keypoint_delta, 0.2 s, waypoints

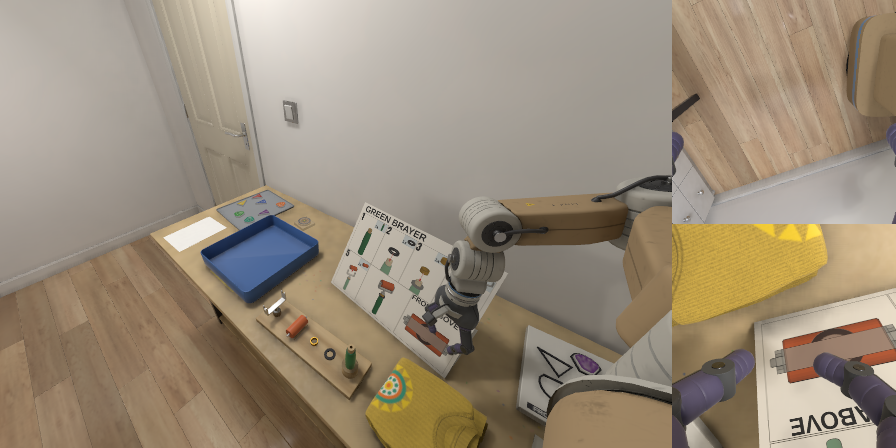R 238 537 319, 0 100 0, -44 0 90, 38, tips 0 -27 146, 0 27 146. L -593 336 -292, 0 100 0, 87 0 50, 126, tips 0 75 146, 0 -74 147. Base. Head -30 35. Camera 675, 0 58 82, 100 0 0

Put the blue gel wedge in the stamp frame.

R499500501503500496499501504t500499500i500500500 L499500501500501499500501499 B510503501
